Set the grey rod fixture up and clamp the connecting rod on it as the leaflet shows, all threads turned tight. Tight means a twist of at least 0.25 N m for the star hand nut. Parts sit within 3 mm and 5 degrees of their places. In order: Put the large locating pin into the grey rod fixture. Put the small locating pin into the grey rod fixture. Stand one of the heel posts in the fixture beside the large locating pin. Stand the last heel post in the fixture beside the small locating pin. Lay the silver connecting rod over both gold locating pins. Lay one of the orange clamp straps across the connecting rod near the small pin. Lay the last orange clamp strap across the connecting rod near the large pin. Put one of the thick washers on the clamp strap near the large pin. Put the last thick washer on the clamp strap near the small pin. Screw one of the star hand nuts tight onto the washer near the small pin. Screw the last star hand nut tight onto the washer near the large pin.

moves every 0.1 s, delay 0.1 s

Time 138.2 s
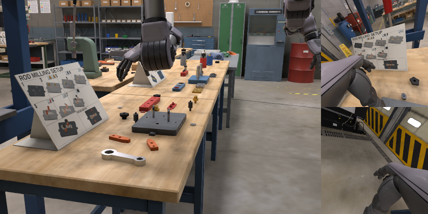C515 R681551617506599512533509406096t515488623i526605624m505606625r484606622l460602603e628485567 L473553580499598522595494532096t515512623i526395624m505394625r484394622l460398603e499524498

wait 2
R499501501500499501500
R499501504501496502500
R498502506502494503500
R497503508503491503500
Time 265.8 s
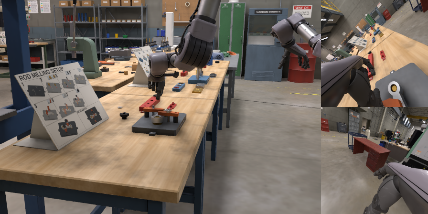C515 R659551651499594534598494520096t515488623i526605624m505606625r484606622l460602603e664528554 L498584617491598515495514401022t516479608i523429609m505457574r489460566l473462559e527522512

B568503474
B567503474
B568503474
B564503476
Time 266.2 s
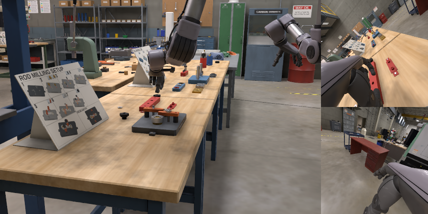C515 R661551675502594534599494512096t515488623i526605624m505606625r484606622l460602603e658528578 L497584654492599515487514402022t516479608i523429609m505457574r489460566l473462559e519522548

B561503477
B555503479
B549502481
B540502485
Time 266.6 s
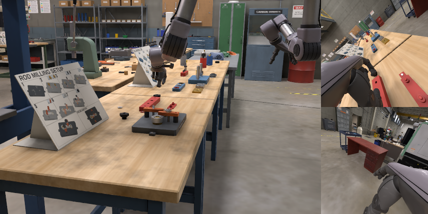C515 R665551698504594534600493505096t515488623i526605624m505606625r484606622l460602603e655528601 L500584688493599516480514403022t516479608i523429609m505457574r489460566l473462559e513522580

B532502488
B524502491
B515501494
hold
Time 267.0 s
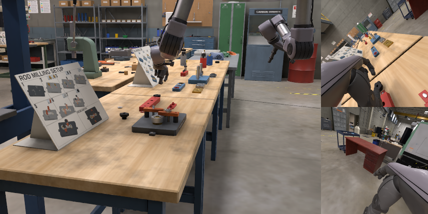C515 R667551711506594534600493501096t515488623i526605624m505606625r484606622l460602603e654528614 L502584707494598516477514404022t516479608i523429609m505457574r489460566l473462559e511522598

hold
hold
hold
hold
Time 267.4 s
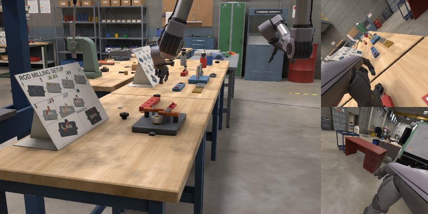C515 R668551711506594534600493501096t515488623i526605624m505606625r484606622l460602603e653528615 L502584708494599516476514404022t516479608i523429609m505457574r489460566l473462559e511522600

hold
hold
L498504498499499499500
L496508496498497499500
L492511492496493498500
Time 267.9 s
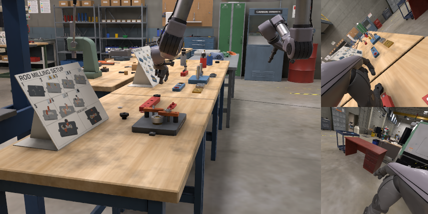C515 R668551711506594534600493501096t515488623i526605624m505606625r484606622l460602603e653528615 L502585708494599515477514404022t516479608i523429609m505457574r489460566l473462559e511522600

L488513488494489496500
L481516483491485495500
L476517480490481495500
L474516478490479496500
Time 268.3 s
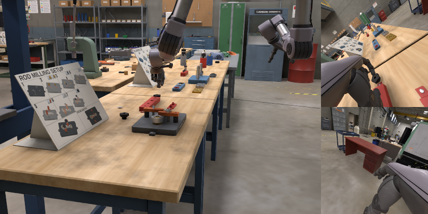C515 R668551711506594534600493501096t515488623i526605624m505606625r484606622l460602603e653528615 L497590703498600506493506400022t516479608i523429609m505457574r489460566l473462559e510521599

L473514478491478497500
L473512479492477497500
L472511479493477498500
L470509479494476499500
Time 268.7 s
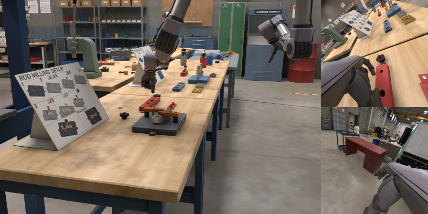C515 R668551711506594534600493501096t515488623i526605624m505606625r484606622l460602603e654528615 L487596693504600494522493403022t516479608i523429609m505457574r489460566l473462559e506520597

L469508479495475500500
L469507480497475501500
L468505481498476502500
L468504482499476503500
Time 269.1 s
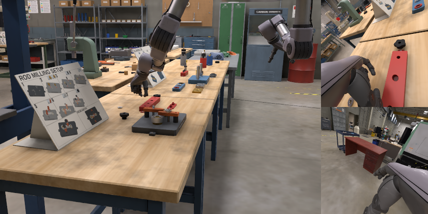C515 R668551711506594534600493501096t515488623i526605624m505606625r484606622l460602603e654528615 L473600683510599488559485421022t516479608i523429609m505457574r489460566l473462559e502517596

L468503482501476504500
L468502482502476505500
L468502483503477506500
L470502486504479506500
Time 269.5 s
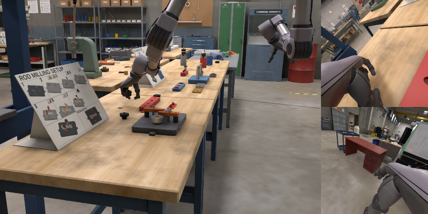C515 R668551711506594534600493501096t515488623i526605624m505606625r484606622l460602603e654528615 L459602674509599492584489447022t516479608i523429609m505457574r489460566l473462559e499515594

L476502488503483505500
L482503491503488504500
L487505494502492504500
L493506496501495502500
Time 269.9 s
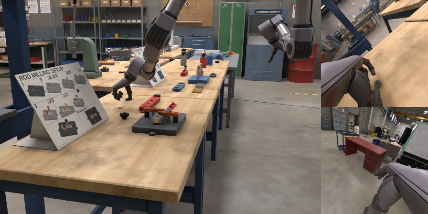C515 R668551711506594534600493501096t515488623i526605624m505606625r484606622l460602603e654528615 L447603669502600499595497470022t516479608i523429609m505457574r489460566l473462559e497515595

L498505499
L499502500500499501500
hold
L500500500
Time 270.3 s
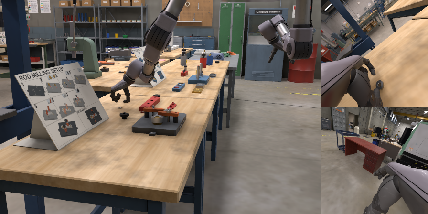C515 R668551711506594534600493500096t515488623i526605624m505606625r484606622l460602603e653528615 L445605668501600500597499475022t516479608i523429609m505457574r489460566l473462559e498516596

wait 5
L500500499
hold
hold
hold
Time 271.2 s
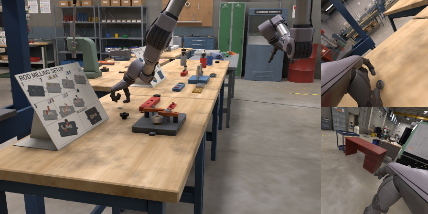C515 R668551711506594534600493501096t515488623i526605624m505606625r484606622l460602603e653528615 L445605667500600500597500475022t516479608i523429609m505457574r489460566l473462559e498516596

L499505500
L499511499
L500514499501500499500
L500514499
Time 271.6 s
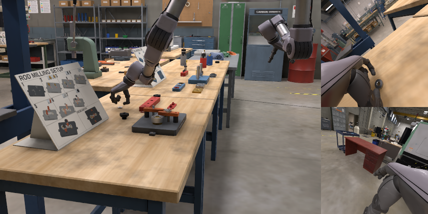C515 R668551711506594534600493500096t515488623i526605624m505606625r484606622l460602603e653528615 L445608667500600500597500475022t516479608i523429609m505457574r489460566l473462559e499516597

L500511500
L500507500
hold
L500501500
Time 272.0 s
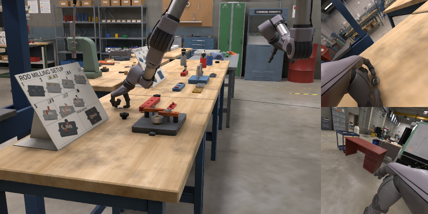C515 R668551711506594534600493500096t515488623i526605624m505606625r484606622l460602603e653528615 L445612667501600501597499475022t516479608i523429609m505457574r489460566l473462559e501518600

hold
L500500500
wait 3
L499500500
hold
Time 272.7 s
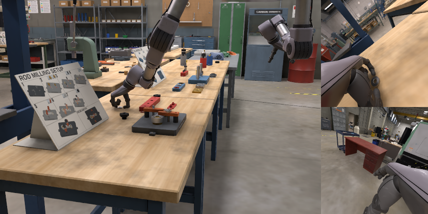C515 R668551711506594534600493501096t515488623i526605624m505606625r484606622l460602603e653528615 L445612667501600501597500475022t516479608i523429609m505457574r489460566l473462559e501518601

hold
hold
Lt500496500i500503500
Lt500495500i500505500
hold
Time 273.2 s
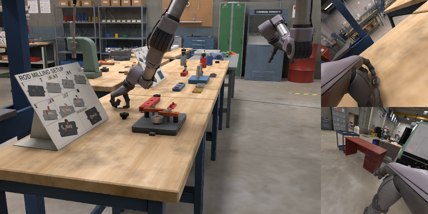C515 R668551711506594534600493501096t515488623i526605624m505606625r484606622l460602603e653528615 L445612667501600501597500475019t516477608i523430609m505457574r489460566l473462559e501518601

Li500505500
Li500505500
Lt500499500i500505500
Lt500498500i500500501
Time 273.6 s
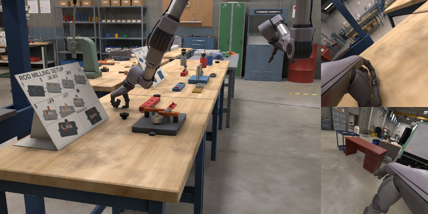C515 R668551711506594534600493501096t515488623i526605624m505606625r484606622l460602603e653528615 L445612667501600501597500475013t516474608i522436609m505457574r489460566l473462559e501518601

Lt500500499i500501499
Lt500497499i500503498m500500497r500500498l500500498
Li499505498r500500497
L500497500t500495499m500500497l500500497
L500492500i500505499m500500497r500500497
L501484498501499501500m500500497r500500497l500500498
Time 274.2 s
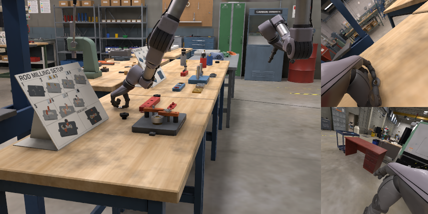C515 R668551711506594534600493501096t515488623i526605624m505606625r484606622l460602603e653528615 L445612667501600501597500475011t515473608i522438609m505457572r489460564l473462558e501518600

L503475496502498503500t501495498i499505498m500500497l500500498
L507470490504495507500t501494499m500500497r500500497l500500498
L513467483507490511500i499506498m500500497l500499498
L518471477509486512500t501494498m500500497r500499497l500499498
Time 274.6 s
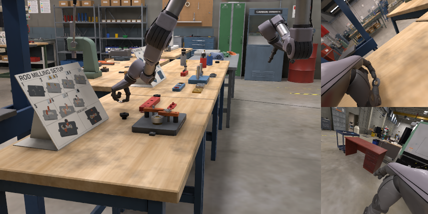C515 R668551711506594534600494501096t515488623i526605624m505606625r484606622l460602603e654528615 L446601665495600504598506479011t515473608i522438610m505456568r489460560l473462555e498514591

L520475474510484512500
L522479471509482509500m500499498l500499498
L524482468507480506500m500499498r500499499
L524486466505479502500
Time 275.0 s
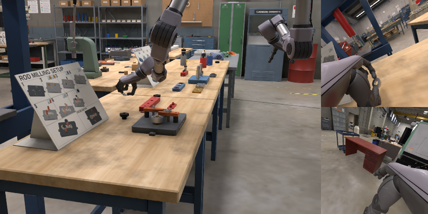C515 R668551711506594534600493501096t515488623i526605624m505606625r484606622l460602603e654528615 L454589655476596513597524504011t515473609i522438610m505456565r488459557l473461552e505512578

L524489467504479499500
L524492465503478498500t502494498r500499499l500499499
L525494465503478497500
L525496465503479497500
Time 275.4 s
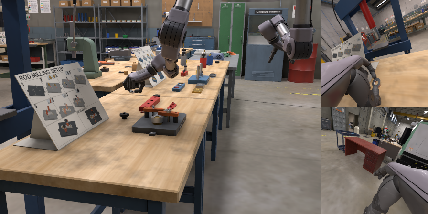C515 R668551711506594534600493500096t515488623i526605624m505606625r484606622l460602603e653528615 L465584640471595511590523536011t515473609i522438610m505455563r488458556l472461551e513511570

L525498465502479497500
L524500465501479496500
L524502465501479492500
L523504466501481488500
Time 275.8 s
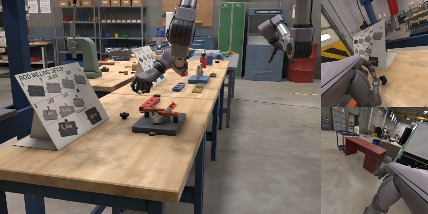C515 R668551711506594534600493500096t515488623i526605624m505606625r484606622l460602603e653528615 L475582627472596507578518560011t516473609i522438610m505455563r488457556l472460551e521510564

L520505467502482484500
L519506469503484481500
L516507473503488481500
L513508478503491484500
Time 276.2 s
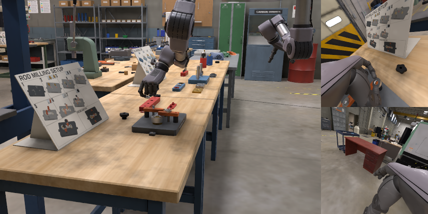C515 R668551711506594534600493501096t515488623i526605624m505606625r484606622l460602603e654528615 L485584612489599505560502580011t516473609i522438610m505455563r488457556l472460551e517502556

L510508483503493488500
L507508489502496492500
L505506492501498495500
L503504496
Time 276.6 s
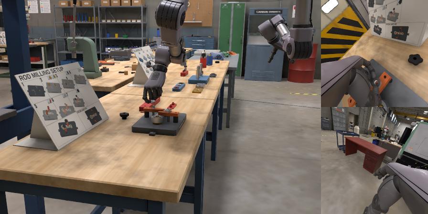C515 R668551711506594534600493501096t515488623i526605624m505606625r484606622l460602603e654528615 L492588603509599511548486587011t516473609i522438610m505455563r488457556l472460551e509494552

hold
hold
hold
hold
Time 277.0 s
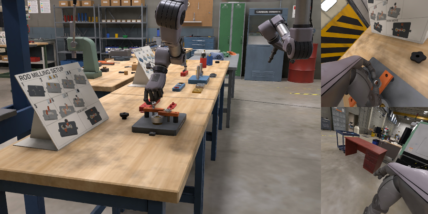C515 R668551711506594534600493501096t515488623i526605624m505606625r484606622l460602603e653528615 L493589603511599511547485587011t516473609i522438610m505455563r488457556l472460551e509494552

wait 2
L500499499494500505500
L501499499488500509500
L503500500489500509500
L502500500492500507500
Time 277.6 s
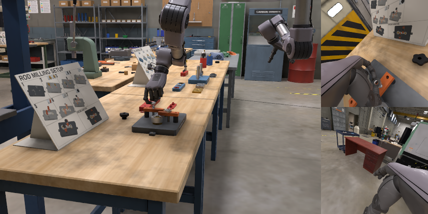C515 R668551711506594534600493500096t515488623i526605624m505606625r484606622l460602603e653528615 L492588602507600505548492588011t516473609i522438610m505455563r488457556l472460551e515499554

hold
L501500500
L500499500499500501500
L500500500
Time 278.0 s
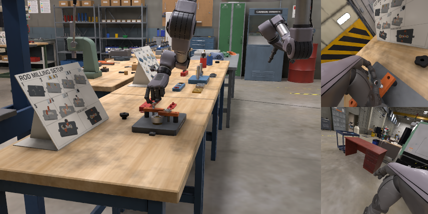C515 R668551711506594534600493500096t515488623i526605624m505606625r484606622l460602603e653528615 L493588602499600495548505588011t516473609i522438610m505455563r488457556l472460551e520503556

L500500500500500500500
L500500500
hold
hold
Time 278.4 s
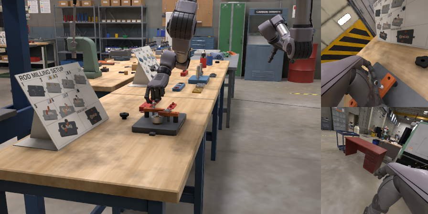C515 R668551711506594534600493501096t515488623i526605624m505606625r484606622l460602603e653528615 L493588601499600494548506588011t516473609i522438610m505455563r488457556l472460551e521504557

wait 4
L501500500
hold
hold
hold
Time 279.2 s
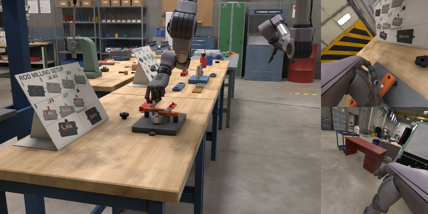C515 R668551711506594534600493501096t515488623i526605624m505606625r484606622l460602603e653528615 L493588602499600495548505588011t516473609i522438610m505455563r488457556l472460551e521504557

L500504500
L500507500
L500509500
L500509500
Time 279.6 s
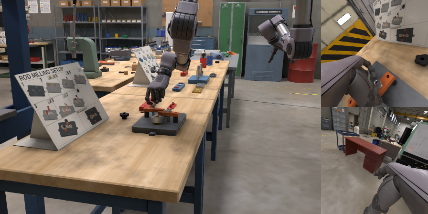C515 R668551711506594534600493500096t515488623i526605624m505606625r484606622l460602603e653528615 L493590602499600495548505588011t516473609i522438610m505455563r488457556l472460551e522504557

L500509500
L500508500
L500505499
hold
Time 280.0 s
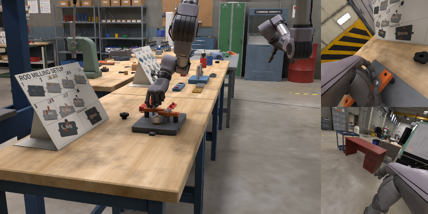C515 R668551711506594534600493500096t515488623i526605624m505606625r484606622l460602603e653528615 L493594602499600495548505588011t516473609i522439610m505455563r488457556l472460551e523506559

hold
Lt500497499i500503498
Lt500500501i500501500
Lt500501500i500499500
L500501500
Lt500502500i500498501
Li500498500
Lt500505500i500494500m500500501
Lt500506500i501491499m500501505r500502505l500501504
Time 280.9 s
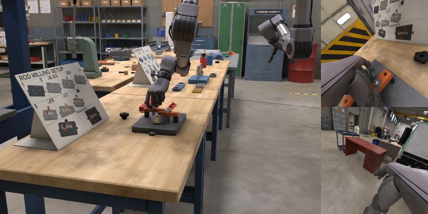C515 R668551711506594534600493501096t515488623i526605624m505606625r484606622l460602603e653528615 L493594602499600495548505588014t515475609i522437610m505455563r488457556l472460551e523506559

Lt500504500i501493500m500502507r500501505l501503505
Lt501500500m500501507r500500507l501502506
Lt500498500m500500506r500501506l500501505
hold
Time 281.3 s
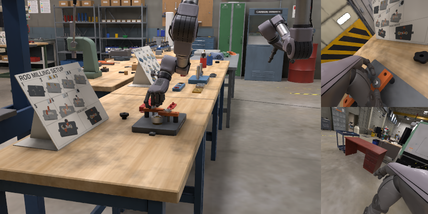C515 R668551711506594534600493501096t515488623i526605624m505606625r484606622l460602603e653528615 L493594602499600495548505588022t515480609i523429610m505457570r488459561l473462555e523506559

Lr500501503l500500502
L500499500m500500501l500500501
L500497500
L500494500
